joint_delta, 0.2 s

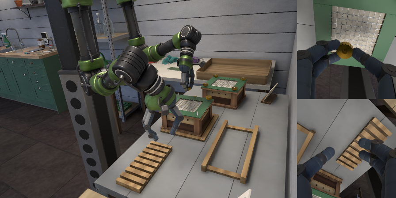R joints 39 -4 120 37 -97 124, 405 -399 200, 0 1 -100, -88 -48 0, 39, tips 0 -29 145, 12 28 146, -12 28 146. L joints -23 2 112 38 -103 113, 418 13 187, 1 3 -100, -21 -98 -3, 17, tips 0 16 144, 12 -18 146, -12 -16 145. Torso joints 788. Base. Camera 564 -938 565, -31 86 -40, 95 30 -10

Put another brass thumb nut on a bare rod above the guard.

R501500500501500500501t500500500i500500500m500500500 L435595384509484446485t500477489i500522491m500519492 B500500500
